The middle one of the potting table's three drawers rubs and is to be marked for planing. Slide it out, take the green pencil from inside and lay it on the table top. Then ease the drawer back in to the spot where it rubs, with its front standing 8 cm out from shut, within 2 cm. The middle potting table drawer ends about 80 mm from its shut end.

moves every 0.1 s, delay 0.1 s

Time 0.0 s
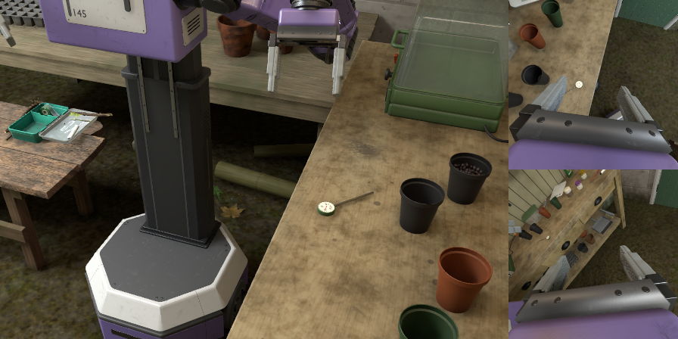C536 R387590446556558440418526449094e300548540 L519601436493580440403508522094e544614526

hold
L499502498501500499500
L496505495502499497500
L491511488504498493500
L485518481506497489500
L479527476507496485500
L474535472508496481500
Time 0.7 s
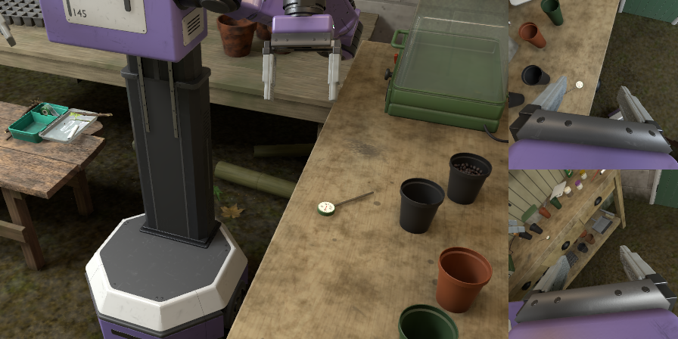C536 R387590446556558440418525449094e300548540 L517604433499582443403513521094e547610523

L471541472508496479500
L469546473508497477500
L469548476508497476500
L470550478507497476500
L472549482505497476500
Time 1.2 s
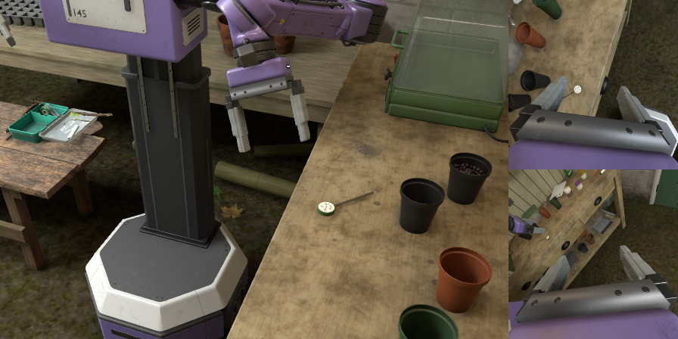C536 R387590446555558440418525449094e300548540 L508618423522585452408535519094e553592502

L474548485503497476500
L476546489501498475500
L478544492500498475500
L480542495499499475500
L483541499497499476462
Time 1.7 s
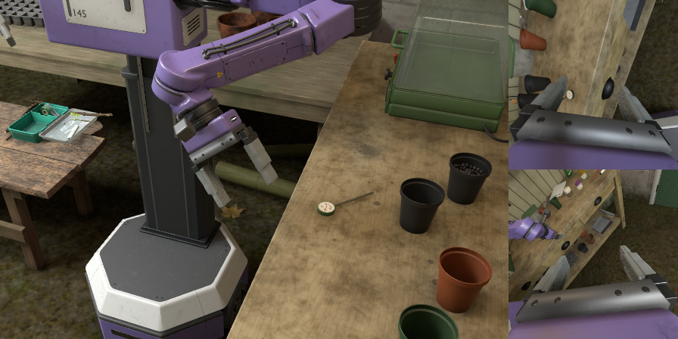C536 R387590446555558440418525449094e300548540 L497637416552575460424562518094e540575469

L487541503496499476500
L490541508495499477500
L494540511495499476500
L498540514494500477500
L502540517494500476500
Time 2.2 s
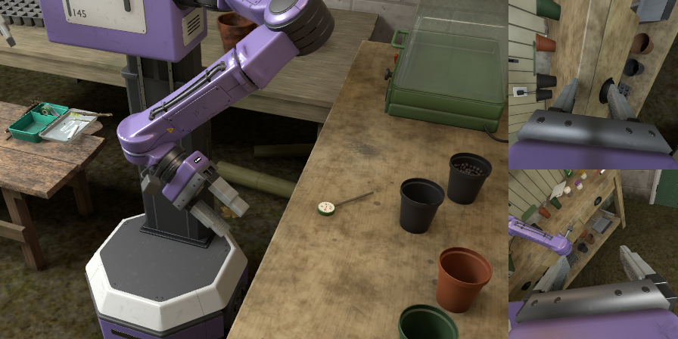C536 R387590446555558440418525449094e300548540 L491655416577549459452587513056e514575447

L505540519493501477500
L507538521493501477500
L509537522493502478500e440543499
L508533520494502480500e445540504
L506527517495503484500e452536508
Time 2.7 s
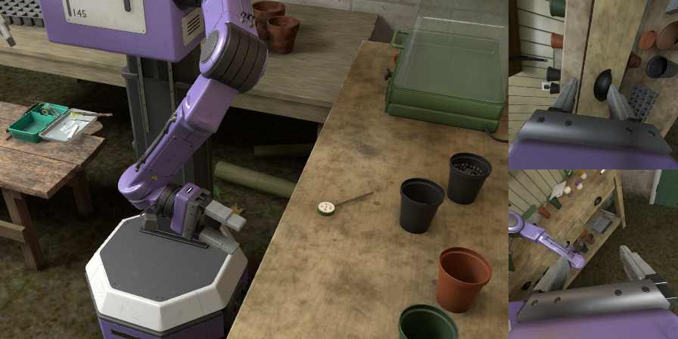C536 R387590446555558440418525449094e300548540 L493671424588517455483598505056e488590441

L503519513496502489500e466526508
L502512509498502493500e476518507
L501507505
hold
hold
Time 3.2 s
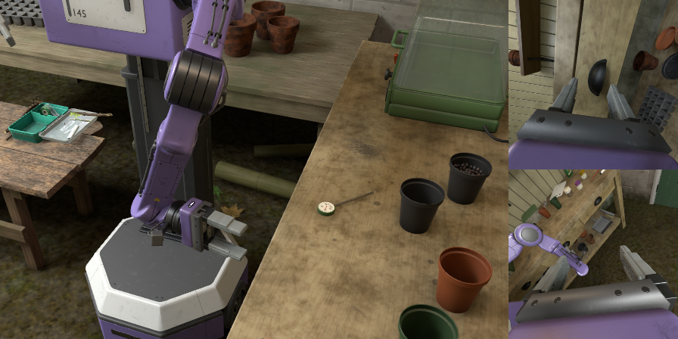C536 R387590446556558440418526449094e300548540 L495679429588500452500600500056e474600443

L500500500500500500500
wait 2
L505501498
L511502495
L521503491
L528504488
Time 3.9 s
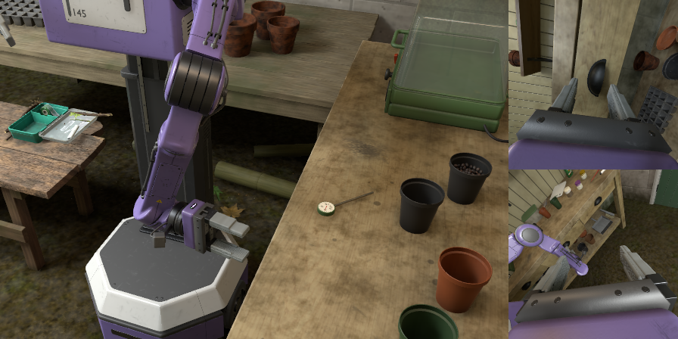C536 R387590446556558440418526449094e300548540 L497679428588500452500600500056e474601443

L531504487
L531503488
L526502490
L520501493
L512500495
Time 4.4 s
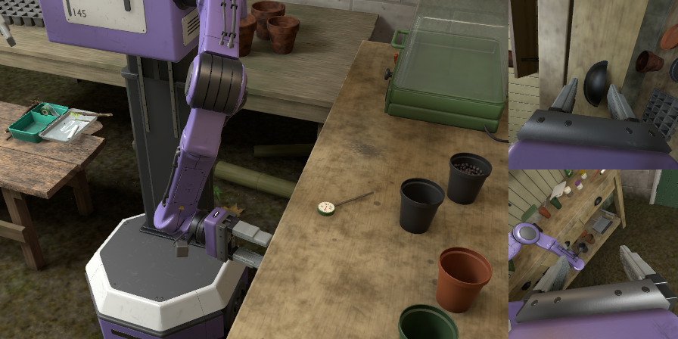C536 R387590446556558440418526449094e300548540 L508681424588500452500600500056e483601443

L507500497
hold
hold
hold
L500500500500500500460
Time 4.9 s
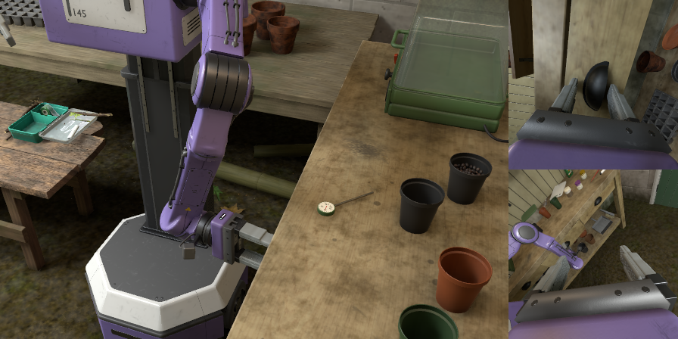C536 R387590446556558440418526449094e300548540 L511681423588500452500600500056e485600443

L500500500500500500460
L500500500500500500460
L500498500500499500467
L499498501
L496498502
L491498503
L481498507
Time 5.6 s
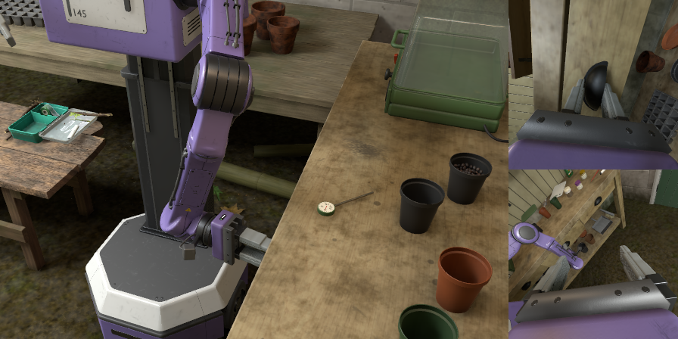C536 R387590446556558440418526449094e300548540 L511681423588500452500600500033e485601443

L469498511
L456498516
L446498520
L438498522500500500500
L434498524e445503511
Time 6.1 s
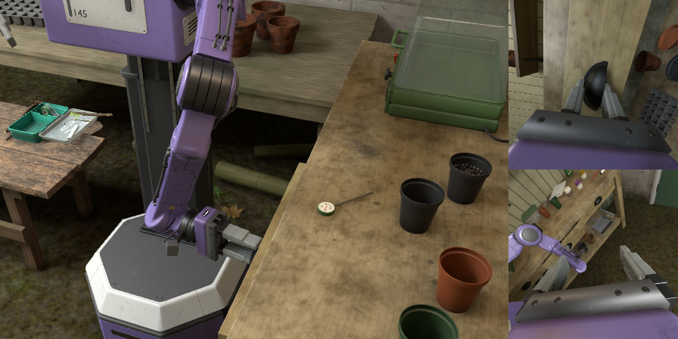C536 R387590445555558441418525449094e300548540 L500681426588500452500600500033e477602443

L432498524e440501516
L431498525e438500520
L430498525e442500524
L430498524e446501527
L432498524
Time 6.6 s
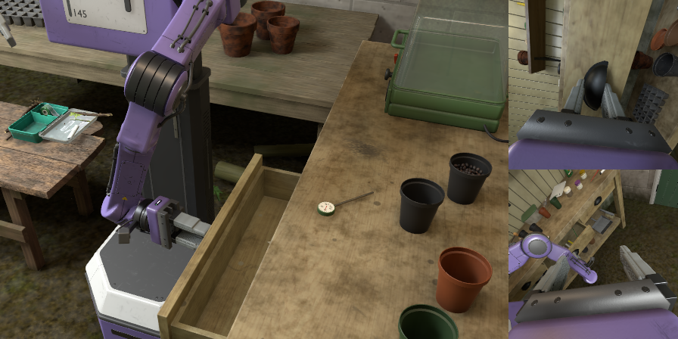C536 R387590445555558441418525449094e300548540 L475681435588499453501600500033e454603449

L435498523
L443498520
L453498517
L467498511
L479498507
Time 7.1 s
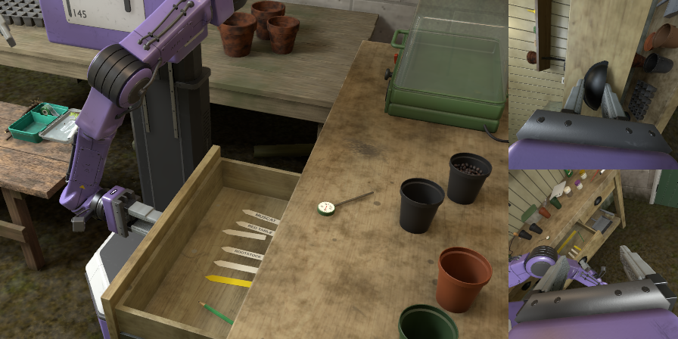C536 R387590445555558441418526449094e300548540 L452681443588499453501600500033e438606461

hold
L494498502
hold
L496498501
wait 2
L497498501500501501533
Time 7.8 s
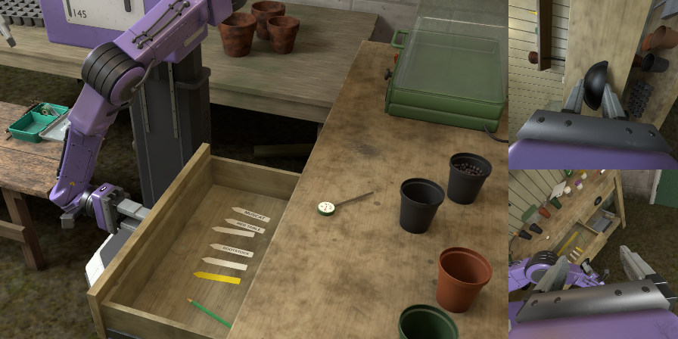C536 R387590445556558441418526449094e300549540 L447681444588499453501600500033e435606464

hold
hold
hold
L498499500500500501500
L493497501500499502500
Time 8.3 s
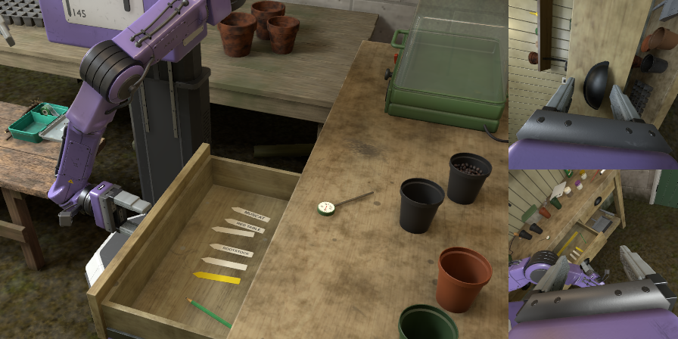C536 R386590446556558440418526449094e300548540 L446681444588499452500600499066e434606464

L485491502498498505500
L479484502496496508500
L479476499493494512500
L483469496491492516500
L492464491490491518500
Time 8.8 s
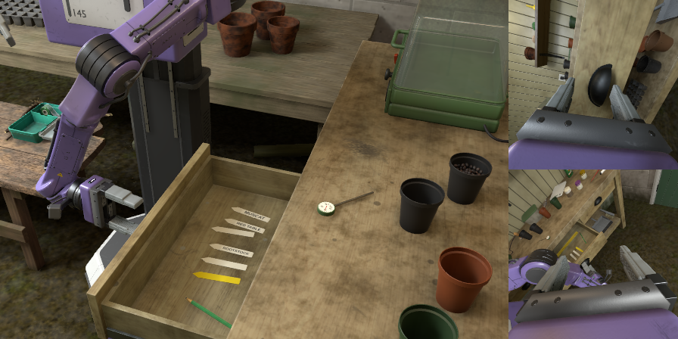C536 R387590446556558440418526449094e300548540 L441677445589505455493600496066e433601463

L500462487489491520500
L508462482488490520500e533454467
L515464479488490520500e537456469
Re500499500 L520467475488490520500e542456472
L524472473489490520500e547461475
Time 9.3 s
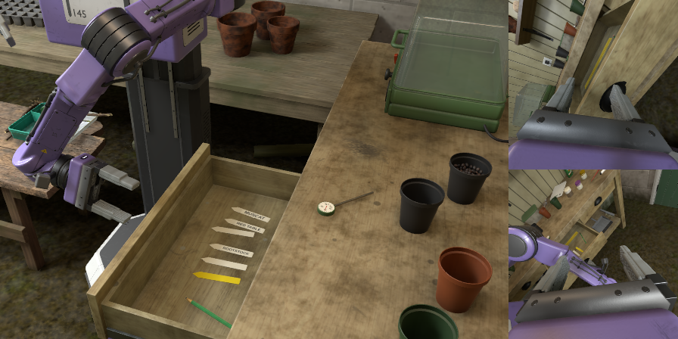C536 R387590446556558440418526449094e300549540 L441662439591523464469593479066e443585451

L527477471489490520500e555467477
L530482469489490520500e559475480
L531487468488490520500
L532492466488490520500
L533498466488490520466
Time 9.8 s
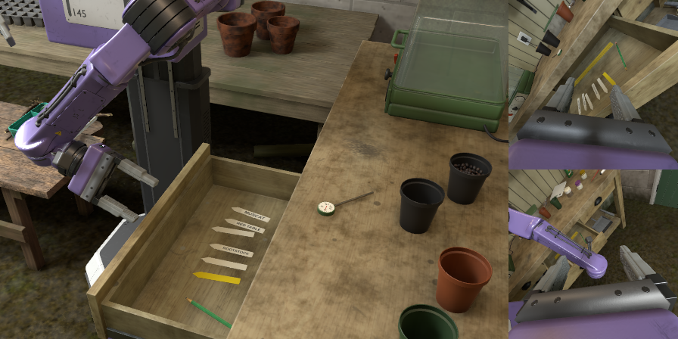C536 R387590446556558440418526449094e300548540 L452653428586542471449576460066e465572442

L534502465489490520500
L533507466489490520500
L533511466488490520500
L532516467488491520500
L532519467488491521500
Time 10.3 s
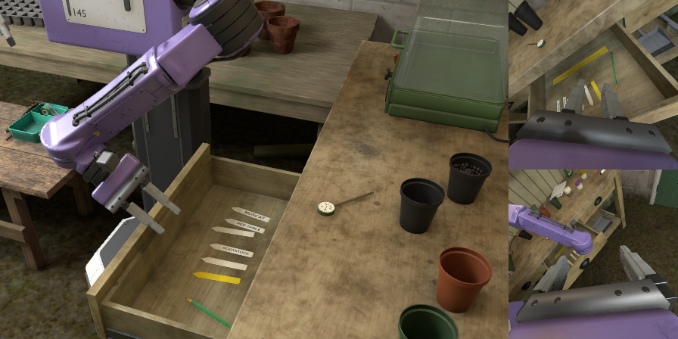C536 R387590446556558440418526449094e300548540 L465654414575561474438552441032e491572440

L531523468488491521500
L530526469488490521500
L528530472489490520500
L526532474489491519500
L522531477490492518500
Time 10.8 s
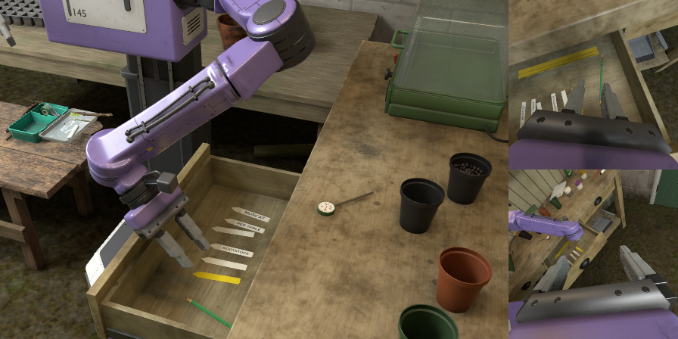C536 R387590446556558440418526449094e300548540 L477663402559576472437523426032e511580446

L518527481491493515500
L513520486493495512500
L508513492495497508500
L504507496
hold
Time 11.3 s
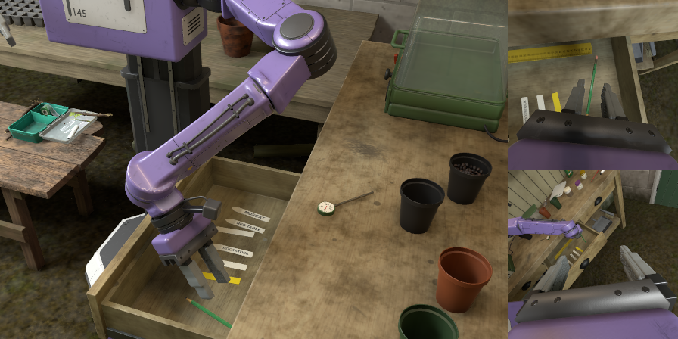C536 R387590446556558440418526449094e300548540 L484673395547583468442502419032e520586451

hold
hold
L502506499500500500494
L504512498
L506523497500501500500
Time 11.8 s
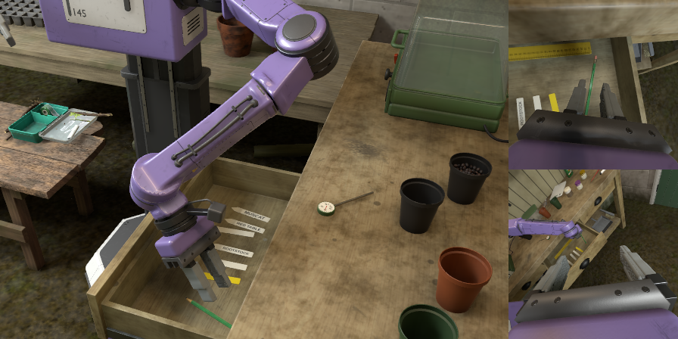C536 R387590446556558440418526449094e300548540 L485675394545583467442500419029e521587452

L507530496
L507534496
L506533497500501500500
L504527498
L502520499
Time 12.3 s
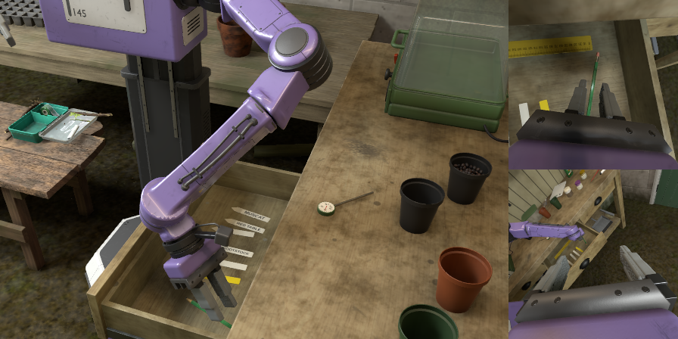C536 R387590446556558440418526449094e300548540 L488687393545583467441500419026e518592451

L501513499
L501507500
hold
hold
L500500500
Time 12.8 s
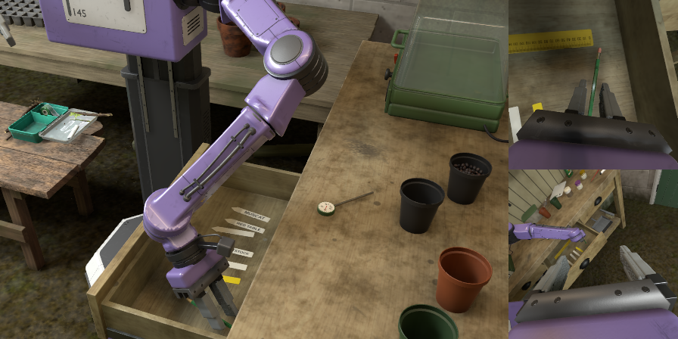C536 R387590446556558440418526449094e300548540 L488691393545583467441500420026e517594450

L500500500500500500474
hold
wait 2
L500499500
L497496501
L494491502
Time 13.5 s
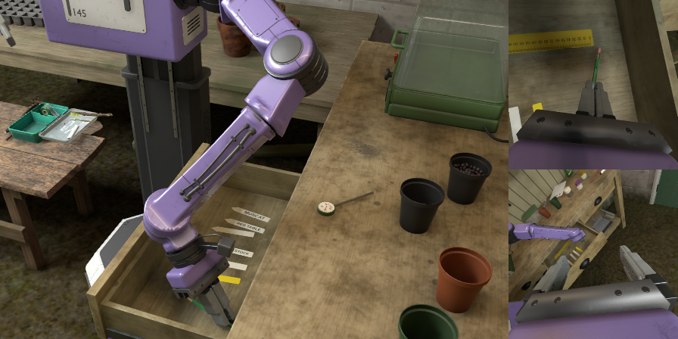C536 R387590446556558440418526449094e300548540 L488691393545583467441500420006e517594451

L488483504
L483474506
L480465507
L479458507
L482454506
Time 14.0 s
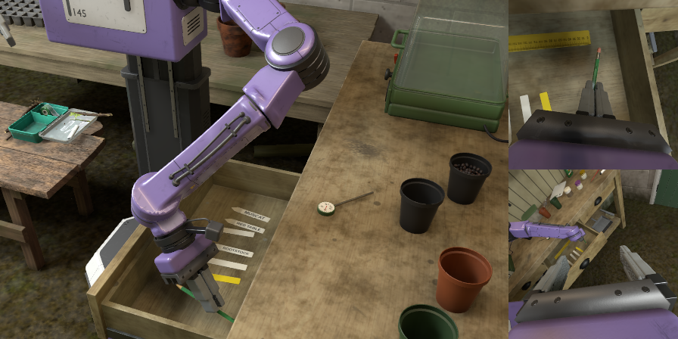C536 R387590446556558440418526449094e300548540 L483682394545583467441500420006e517591450

L486454505
L491459504
L494467502
L497478501
L498487500
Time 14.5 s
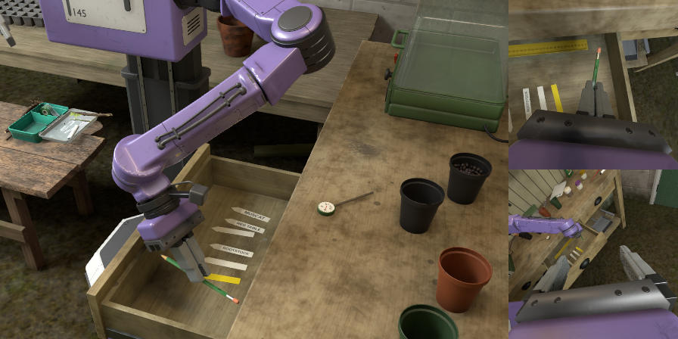C536 R387590446556558440418526449094e300548540 L478666396545583467441500420006e519583450

L500494500
hold
hold
hold
L500493500500501500500
L501485500500503500500
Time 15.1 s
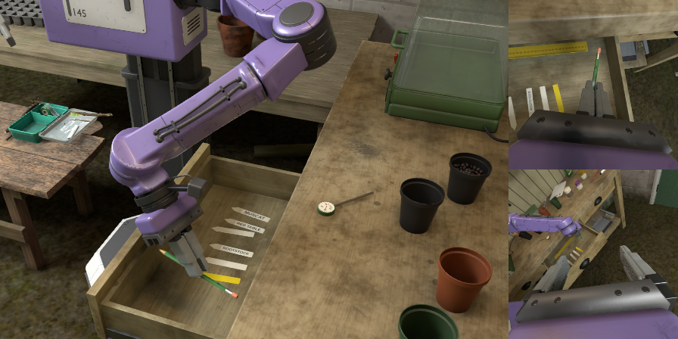C536 R387590446556558440418526449094e300548540 L478664396545583467441500420006e519582450

L503470499500505500500
L506459497500507500500
L514451494500508500500e524485517
L523449491500509500500
L535455486500510500500
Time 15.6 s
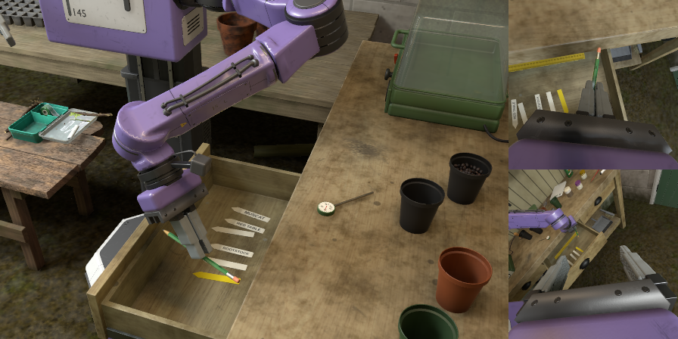C536 R387590446556558440418526449094e300548540 L480650395542583463434500425006e524577453

L546465482500511500500
L555478479500511500500
L562488477500511499500
L565498476500511499500
L565505476500511499500
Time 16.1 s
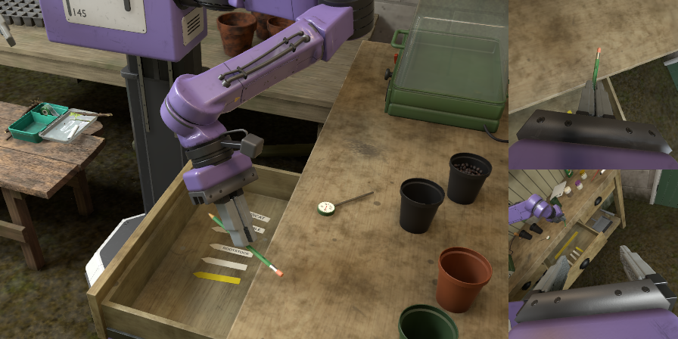C536 R387590446556558440418526449094e300548540 L500639388536583458424500435006e538575466

L562512477499511500500
L556518480499510500500
L545524484499507500500
L534526488499505500500
L521524493
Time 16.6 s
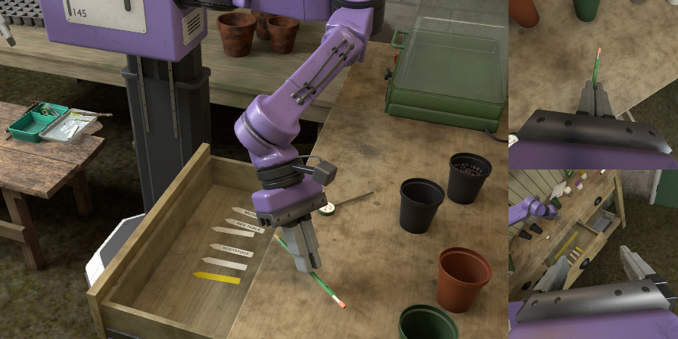C536 R387590446556558440418526449094e300548540 L522645380530583453416500446006e545579476

L511518496500502500500
L504512499
L501507500500501500526
L500503500
hold
